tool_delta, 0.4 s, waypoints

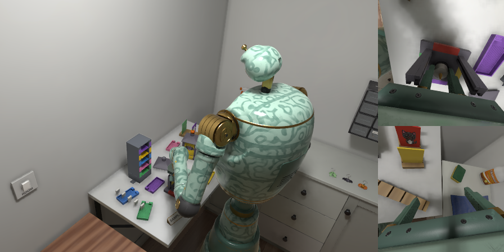R 373 943 1480, -23 82 53, 33 -45 83, 110. L 22 1041 1058, 5 99 9, -84 0 55, 32. Base. Camera 1082, 4 54 84, 100 -7 0

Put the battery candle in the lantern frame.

R500500500 L501500503500500500496 B500500500
